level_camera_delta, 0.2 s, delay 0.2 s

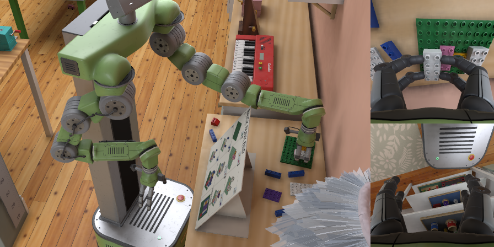R -162 1461 1155, 0 100 0, 40 0 92, 126, tips 18 -74 147, 18 74 147, -18 74 147, -18 -74 147. L 455 1355 1256, 0 100 0, 32 0 95, 26, tips 19 21 129, 18 -22 129, -18 -21 129, -18 21 129. Base. Camera 2109, -1 68 73, 100 2 0

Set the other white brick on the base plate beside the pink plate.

R500500500t500500500r500500500 L499504500501500501486t500493496i500512495m500511496r500488495 B500500500
